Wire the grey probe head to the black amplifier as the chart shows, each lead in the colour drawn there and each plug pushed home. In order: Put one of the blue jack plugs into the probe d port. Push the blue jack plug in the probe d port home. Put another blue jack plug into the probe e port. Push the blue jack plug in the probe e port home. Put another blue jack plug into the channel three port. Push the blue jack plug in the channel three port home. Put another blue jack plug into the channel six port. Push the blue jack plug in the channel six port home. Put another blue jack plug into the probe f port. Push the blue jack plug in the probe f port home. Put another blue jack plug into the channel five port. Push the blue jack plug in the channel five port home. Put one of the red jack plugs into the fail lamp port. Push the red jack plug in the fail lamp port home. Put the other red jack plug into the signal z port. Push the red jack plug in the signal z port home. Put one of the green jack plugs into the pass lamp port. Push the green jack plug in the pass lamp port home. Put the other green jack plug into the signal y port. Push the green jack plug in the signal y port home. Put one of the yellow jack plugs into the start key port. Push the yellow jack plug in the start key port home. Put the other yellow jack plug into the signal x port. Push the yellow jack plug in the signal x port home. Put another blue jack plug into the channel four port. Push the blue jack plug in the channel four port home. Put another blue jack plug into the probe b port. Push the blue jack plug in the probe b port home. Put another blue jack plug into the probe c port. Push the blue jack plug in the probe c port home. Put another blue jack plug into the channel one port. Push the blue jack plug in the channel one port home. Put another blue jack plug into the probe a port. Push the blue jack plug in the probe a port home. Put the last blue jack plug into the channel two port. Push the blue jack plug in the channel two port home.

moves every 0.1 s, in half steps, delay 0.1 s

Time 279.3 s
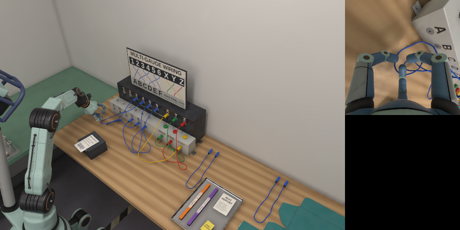C540 R382785590537587533590475464019t500482633i515509632m485509633e354701487

R508534507
R500528502
R500520500t500505500i496497500m505497500
R500510500
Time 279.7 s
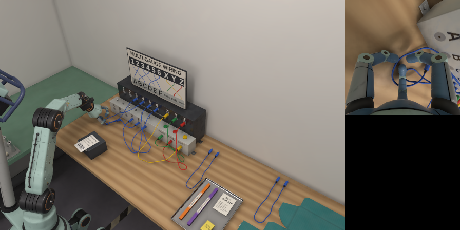C540 R383792591536587534591475468019t500482633i515509632m485509633e355703489

R500506500t500505500i496497500m505497500
Rt500504500i496498500m505497500
R500502500t500504500i496498500m505497500
R500502500t500505500i496498500m505497500
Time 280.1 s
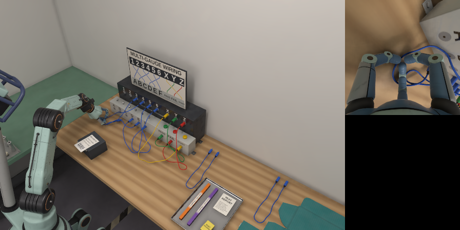C540 R384793591536587535591475468006t500489633i510506633m491505633e355703490

Rt500505500i496497500m505497499
R500502500t500505500i495497500m505497499
Rt500506499i495497499m506497499
Rt500501499i494497499m502498499
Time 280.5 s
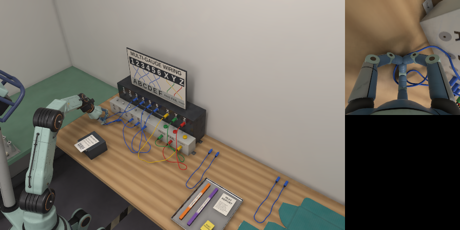C540 R383793591536587535591475468000t500493634i507504634m494504635e355703489

Ri493496498m502498498
Rt500504497i495497496m505496496
Rt500509495i491495492m510494492
R500502500t500512492i487493487m515492488
R500488500t500513491i485492486m516490486
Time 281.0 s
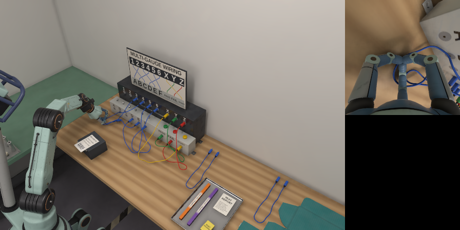C540 R383793591536587535591475468000t500493634i506503635m494504635e355703489

R500474500
R497466495500502500500t500509493i489494490m512492490
R493464487500506500500t500506495i492496493m509494493
R487458478498512500500
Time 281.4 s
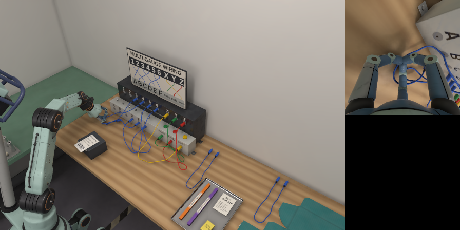C540 R383788590536587534591475467000t500493634i506504635m494504634e354701487

R484452473498518502500
R481448469498518502500t500507495i491495493
R481446469498518502500i492495493
R484446473496516503500
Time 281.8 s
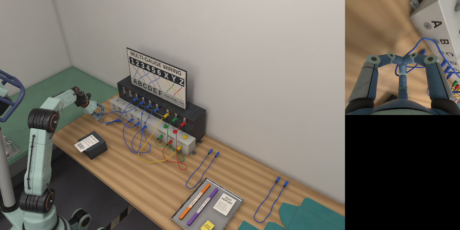C540 R380777584539587529587476456000t500493634i506504635m494504635e353697481

R483444477496514503500t500508495i491495492m510493492
R484442483498514502500t500507495i492495493m509494493
R485438487498512502500t500508495i491495492m510493492
R487440488496508503500t500507495i492495493m509494493
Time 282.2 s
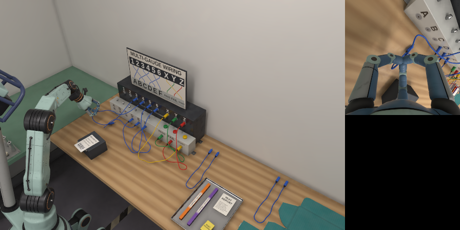C540 R376764579540588524582477447000t500493634i506504635m495504635e351695478

R488440490498508502500t500508495i491495492m510493492
R486438493498508502500t500507495i492495493m509494493
R487438495498506502500
R489446494498506502500
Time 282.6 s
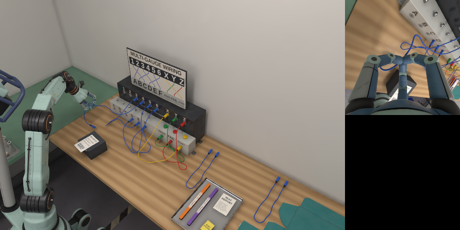C540 R373751577540589520579478443000t500493634i506504635m495504635e350695477

R491454494
R495472497498504500500
R498490500
hold
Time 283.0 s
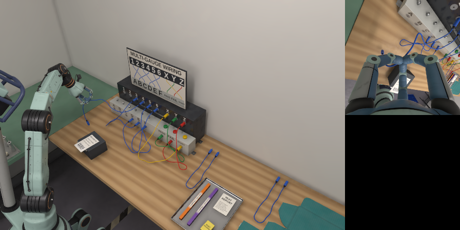C540 R371743576539590518578478441000t500493634i506504635m495504635e350695478

hold
hold
hold
hold
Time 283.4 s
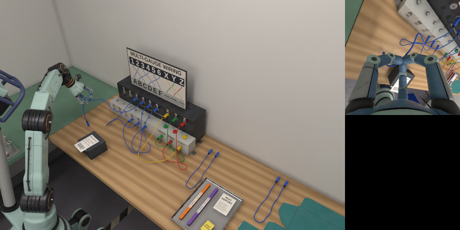C540 R371743576539590518577478441000t500493634i506504635m495504635e350695478

hold
hold
hold
hold
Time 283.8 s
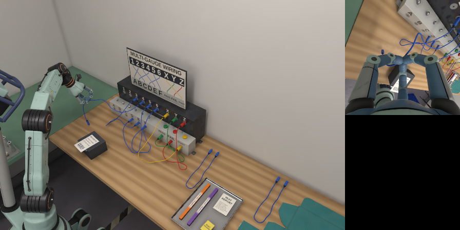C540 R371743576540590518577478441000t500493634i506504635m495504635e350695478

hold
hold
hold
hold
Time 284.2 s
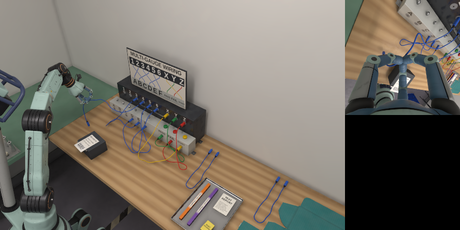C540 R371743576540590518577478441000t500493634i506504635m495504635e350695478

R485508499500502500500
R473518499500504500500
R485528495500506500500
R505536487500508500500
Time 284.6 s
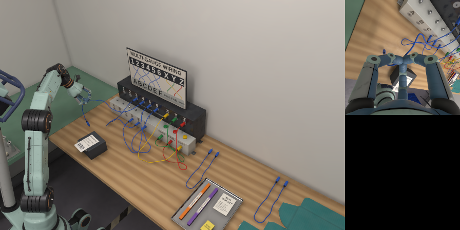C540 R368745576540590517576478439000t500493634i506504635m495504635e349695478

R525540481500508500500
R536544476500506500500
R542546475500506500500
R542548477500506500500
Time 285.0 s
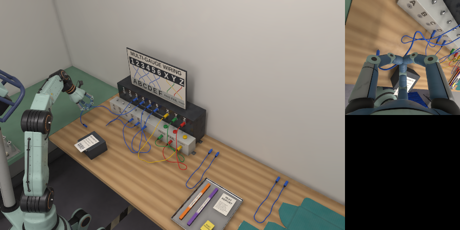C540 R374754572541590515573478435000t500493634i506504635m495504635e351693474

R539550480500506500500
R537550482500506500500
R536552484500504500500
R534554487500504500500
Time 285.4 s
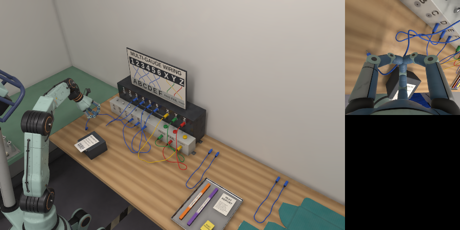C540 R382765567542590513570478432000t500493634i506504635m495504635e353693473

R530554488500504500500
R529552490500504500500
R523546491
R517542494
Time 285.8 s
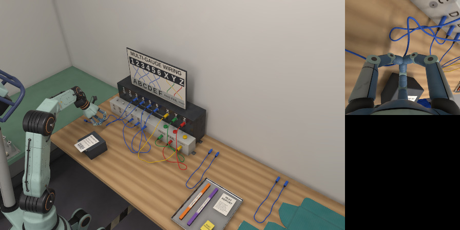C540 R389777565542590512568478430000t500493634i506504635m495504635e354694474

R513540495500502500500
R509538496
R508538498
R508534498
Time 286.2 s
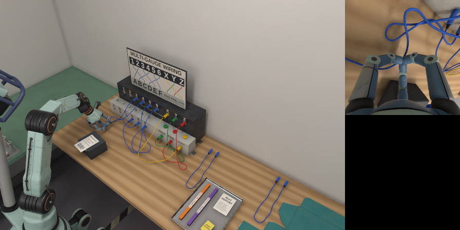C540 R392786564542590512567478430000t500493634i506504635m495504635e355695477

R505522497
hold
Rt500502497i496498495m504496495
Rt500494498i504502497m496501497
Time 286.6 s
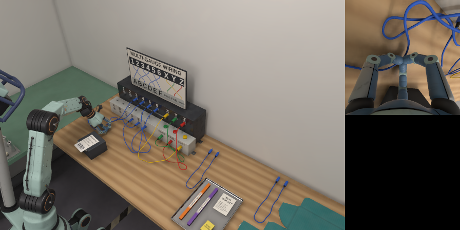C540 R393790563542590512567478429000t500493634i506504635m495504635e356696477

Rt500489499i509505498m490504498
Rt500489500i509506499m489505499
Rm492504501
Rt500498500m497502501
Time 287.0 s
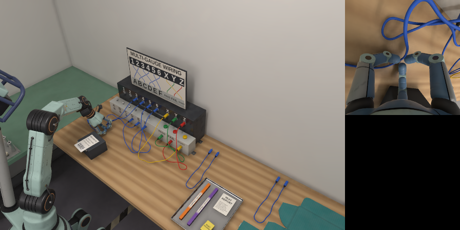C540 R393790563542590512567478430017t500483633i514508632m486508632e356696477

Ri501500500
R500496500
R500474500500492500500
R498448500502484500500
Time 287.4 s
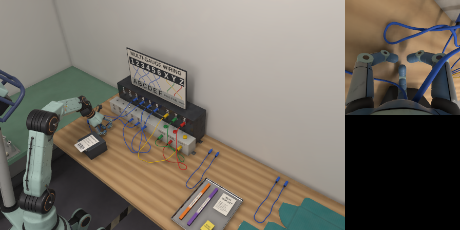C540 R393789563542590512568478430021t500482633i516509632m484509633e356695476

R496428499502472500500
R490424500500460498500
R482446502500448498500
R476472503500440500500
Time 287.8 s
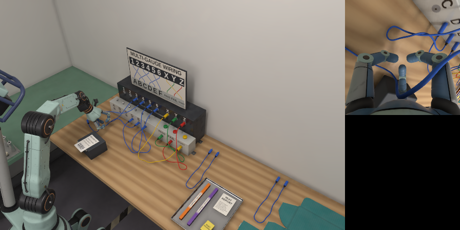C540 R391774564538590523583478449021t500482633i516509632m484509633e354691466

R472488504502436500500
R470498504502436498500
R471502506502436498500
R473504506502436500500
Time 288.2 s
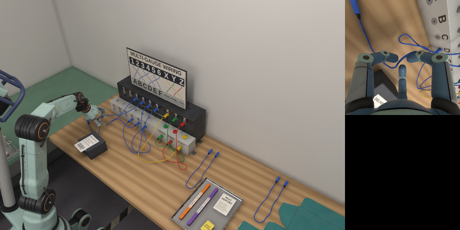C540 R384772565524589538597477492021t500482633i516509632m484509633e353688459

R473504506502434500500
R471506506502436500500
R471504506502436500500
R471504506502436500500
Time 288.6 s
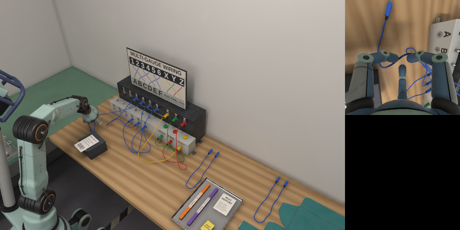C540 R377773567504588546590477538021t500482633i516510632m484509633e353688458

R471504506502434500500
R471506508502436500500
R471504508502434502500
R469506508500434502500
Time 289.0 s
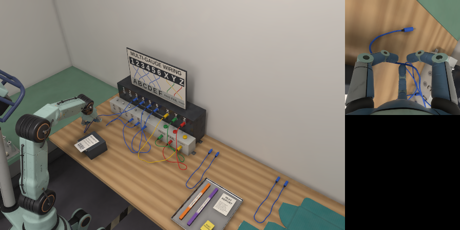C540 R370774568481588544562476575021t500482633i516509632m484509633e356690463

R471504508500434500500
R469506508500436500500
R469506508500436502500
R471504510500438502500
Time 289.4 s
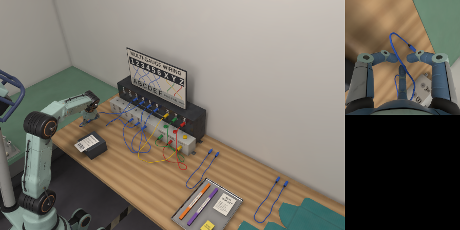C540 R363775569462588530520476595021t500482633i516509632m484509633e359695473

R477504509500450502500
R483504506500464502500
R490502502500480502500
R496500501
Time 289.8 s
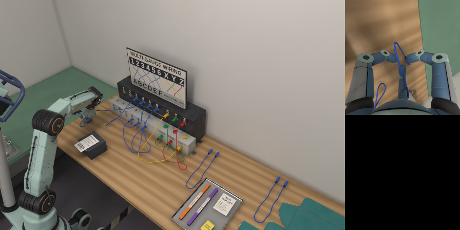C540 R358775570453587516488475596021t500482633i516509632m484509633e361699480

Rm500500499
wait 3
R498500500
hold
hold
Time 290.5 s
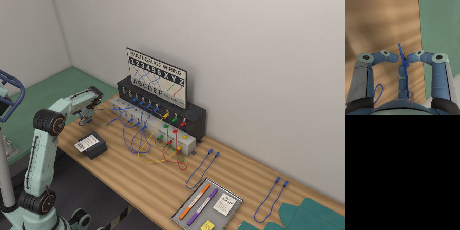C540 R358775570453587516487475596021t500482633i516509632m484509632e361699480

hold
R500502502498500490500t500487501i510506500m489507500
R500506502494500481500t500484506i521512513m475515513
R498508502490500473500t500475513i526515514m465521514
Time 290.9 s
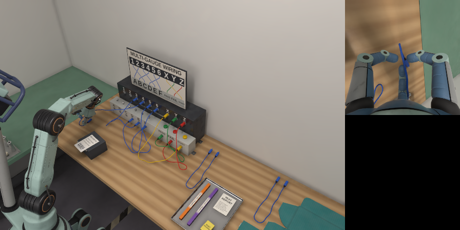C540 R358776571457589515486477596033t500475634i521512633m479512633e360698480

R499508504489500468500t500479512i519511511m468519511
R501508506488500464500m478513503
R501510504489500466500t500494502
R499508504490500471500m497501500
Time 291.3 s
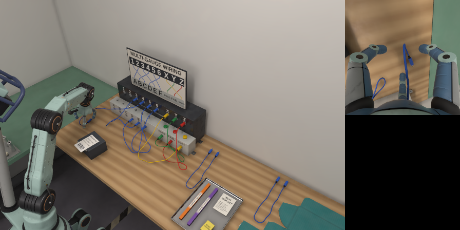C540 R359778571479598507481489598094t500452647i543524647m442534647e356699483

R499506504494500479500m503498501
R500504502496500489500m507495501
R500498500m510494501
R500486500m511494500
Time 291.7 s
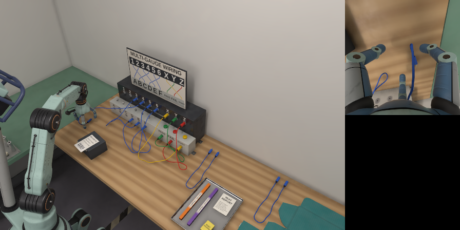C540 R359779572492600503481496598093t500451647i543525647m445531648e355700484

R500474498m510495499
R500468498m508496499
R500468500m506497499
R498468502m504498499
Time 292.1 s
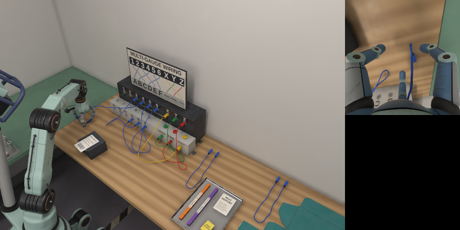C540 R359773571492600503481496598084t500450647i543525647m456525647e355699483

R498468500
R500468498
R500468500
R500470500
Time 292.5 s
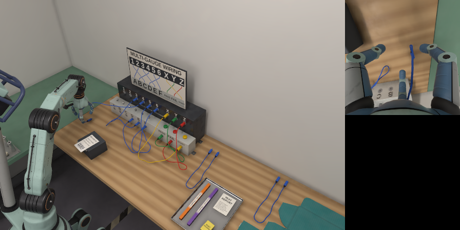C540 R359766571492600503481496598082t500450647i543525647m459524646e354699483

R500472500m499501501
R500484500
Rm499501501
Rm499501500
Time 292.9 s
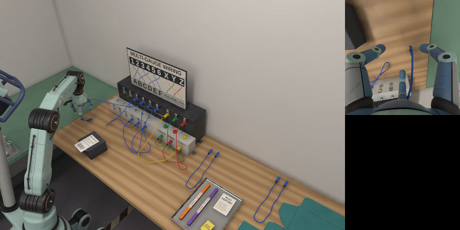C540 R359761572492600503481496598083t500450647i543525647m457524647e354699483

R500500500
hold
hold
R490500480t500504500i497499500m503499500
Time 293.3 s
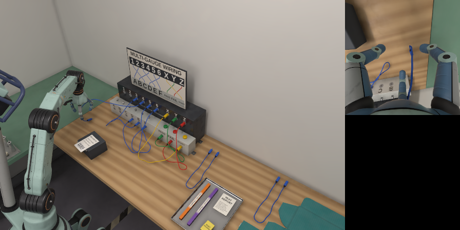C540 R359761572491600503481496598084t500450647i543525647m457525647e354699483

R479500459t500511493i490495493m510494493
R475498448t500504499i494497499m506497499
R473500446t500502499
R470500445t500503499i497498499m504498499
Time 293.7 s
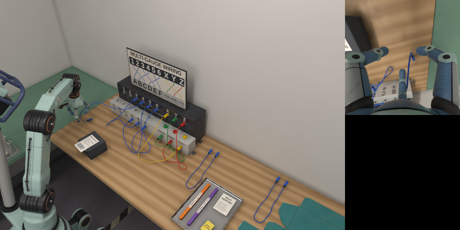C540 R354762561492600503481496598070t500457645i537521645m463522645e353693472

R472500445t500511497i488493496m512493496
R475500450t500503498i498499499m502499499
R480500461t500505498i495497498m505497498
R489500478t500497498i504502498m496502498
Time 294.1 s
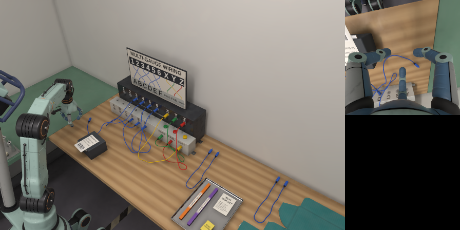C540 R349762551492600503481495598056t500463642i531518643m469518642e352689462

R496498493t500501499i499499499m501499499
Rt500505498i494497498m506497498
Rt500498500i502501499m498501499
hold
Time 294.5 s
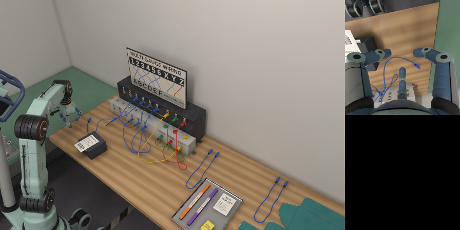C540 R348761550492600503480496598049t500466640i528516640m472516640e352689461

hold
hold
hold
hold
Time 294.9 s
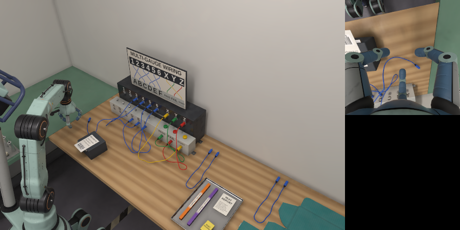C540 R348761550492600503480496598060t500461640i533519640m467519640e352689461

R504500511503516504500t500502499i497499496m503498496
R511500524504532509500t500510494i490494493m510494493
R516500536507544515500t500512492i490494493m510494493
R519500543512554516500t500509494i491495496m509495496
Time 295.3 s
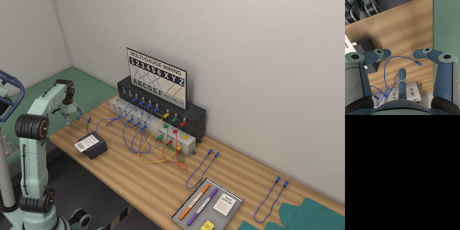C540 R350761555487599508502492600043t500470635i525514634m475514634e353689463

R520500545513558516500i494496499m506497499
R520500545515558515500t500502500i495497500m505498500
R518502545517558513500t500503500i495497500m504498500
R518504545519560510500t500504500m504498500
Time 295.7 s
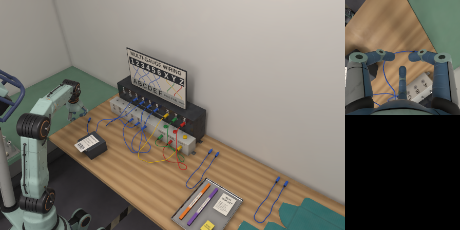C540 R354762565483595525545485588030t500475633i518510633m481511633e353690464

R516512546518558508500t500505500
R516524546520558508500t500503499i498499499m501499499
R511546545521556504500t500505497i494497496m505497496
R506562540519548502500t500501499i498499499m502499499
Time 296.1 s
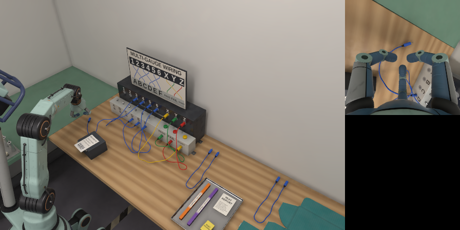C540 R358767576493590543579478558021t500480632i515509632m485509631e353690464

R503562532515534501500t500503499i495497498m505497498
R500550520508520500500t500499501i501500501m499500501
R498528509504510499500t500501502i503502502m497501502
R498510502
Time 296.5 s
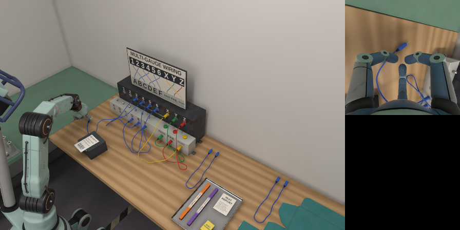C540 R358778581501587549588476541018t500481632i513508631m486508631e353691468

hold
hold
R499518516500502500500
R499536533500504500500
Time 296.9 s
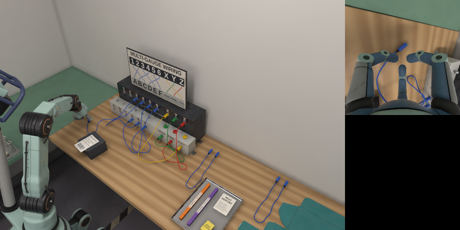C540 R358779582502587550588475540021t500482633i516509633m484509633e353692470

R500544539500504500500
R501542533
R500538518502502500500
R500534508
